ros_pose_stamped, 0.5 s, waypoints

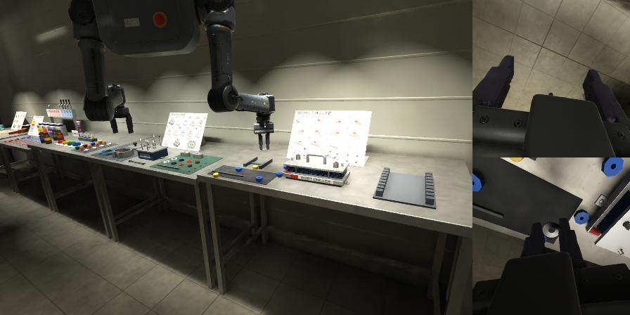R 253 -392 143, -6 0 -100, 8 -100 -1, 23. L 341 361 260, 0 0 -100, -29 -96 0, 94. Base. Camera -1034 -328 505, 95 6 -30, 4 -100 -8
right_pose: {position: {x: 0.2526, y: -0.3924, z: 0.1430}, orientation: {x: -0.999, y: -0.041, z: 0.028, w: 0.002}}
right_gripper: {position: 0.0226}
left_pose: {position: {x: 0.3415, y: 0.3606, z: 0.2595}, orientation: {x: -0.989, y: 0.149, z: 0.001, w: 0.000}}
left_gripper: {position: 0.0940}
base: {forward: 0.0000, left: 0.0000, turn_left: 0.000}

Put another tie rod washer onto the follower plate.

right_pose: {position: {x: 0.1668, y: -0.5009, z: 0.1430}, orientation: {x: -0.980, y: -0.200, z: 0.011, w: -0.003}}
right_gripper: {position: 0.0002}
left_pose: {position: {x: 0.3422, y: 0.3615, z: 0.2586}, orientation: {x: -0.989, y: 0.149, z: 0.001, w: 0.001}}
base: {forward: 0.0000, left: -0.0001, turn_left: 0.000}
